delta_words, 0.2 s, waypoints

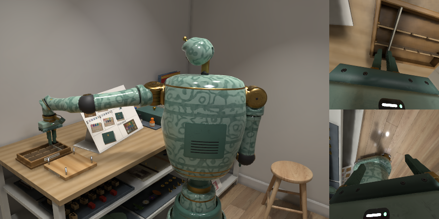R 427 917 1650, 0 100 0, 100 0 -6, 110. L -585 685 1446, 0 100 0, -63 0 -78, 14. Base. Camera 1573, 1 32 95, 100 -2 0

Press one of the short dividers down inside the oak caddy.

R right 0 L left 1 up 16 tipaway 0
